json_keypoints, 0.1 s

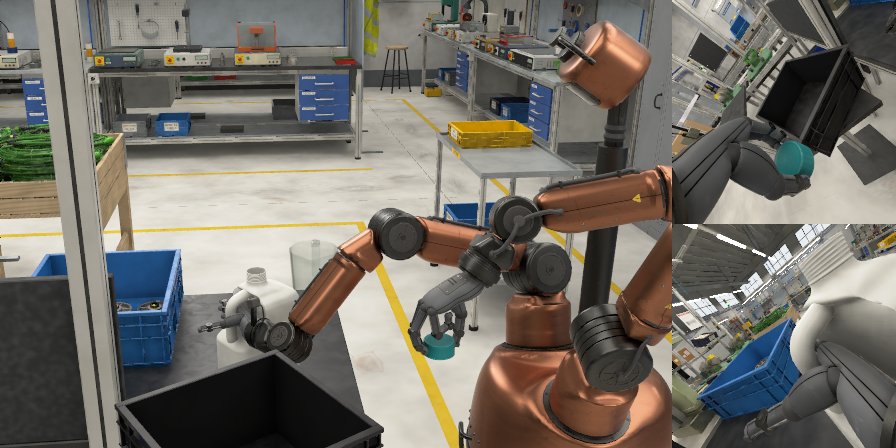R 722 -223 176, 98 -17 -9, -17 -98 -5, 81, tips 13 -11 103, 22 118 85, 3 123 91, -14 118 86. L 348 261 357, -1 0 -100, -98 -18 1, 40, tips 13 -13 105, 19 -65 105, 5 -65 105, -8 -36 47. Camera 614 1250 897, -11 -94 -33, -99 11 0
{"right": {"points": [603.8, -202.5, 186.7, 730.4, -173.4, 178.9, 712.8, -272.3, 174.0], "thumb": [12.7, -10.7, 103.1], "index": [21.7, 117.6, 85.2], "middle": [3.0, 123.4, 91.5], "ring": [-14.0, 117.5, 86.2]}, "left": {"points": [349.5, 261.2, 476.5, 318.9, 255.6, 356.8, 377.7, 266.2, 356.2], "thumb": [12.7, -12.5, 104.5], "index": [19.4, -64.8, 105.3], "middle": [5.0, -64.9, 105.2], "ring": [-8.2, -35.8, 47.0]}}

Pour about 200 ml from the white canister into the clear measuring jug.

{"right": {"points": [605.5, -202.9, 186.8, 732.0, -173.6, 179.0, 714.6, -272.6, 174.0], "thumb": [12.5, -10.3, 103.3], "index": [21.6, 117.9, 84.8], "ring": [-14.1, 117.7, 86.1]}, "left": {"points": [350.2, 261.1, 476.4, 327.0, 256.9, 356.6, 370.9, 264.8, 356.1], "thumb": [15.4, -45.1, 95.2], "index": [18.2, -47.0, 101.3], "middle": [4.3, -48.1, 100.2], "ring": [-8.2, -35.8, 46.9]}}
